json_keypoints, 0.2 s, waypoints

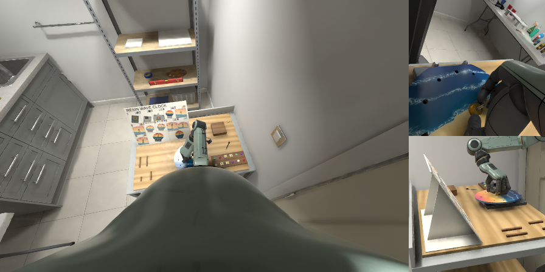R 493 81 57, 0 0 -100, -71 70 0, 16, tips 23 32 128, 23 80 131, 8 52 89, -13 49 80. Base. Camera 98 -3 968, 53 -2 -85, -4 -100 0
{"arm": {"points": [492.4, 81.1, 177.4, 505.4, 68.9, 57.4, 480.2, 94.0, 57.4], "thumb": [22.5, 31.8, 128.4], "index": [23.0, 80.4, 130.7], "middle": [8.2, 52.5, 89.1], "ring": [-13.3, 48.5, 79.7]}, "base": [0.0, 0.0, 0.000]}

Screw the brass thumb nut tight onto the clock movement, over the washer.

{"arm": {"points": [491.7, 81.3, 177.1, 501.9, 71.1, 57.1, 481.6, 91.4, 57.1], "thumb": [22.5, 36.8, 128.4], "index": [24.0, 75.4, 130.7], "middle": [8.2, 52.8, 88.7], "ring": [-13.3, 48.5, 79.8]}}
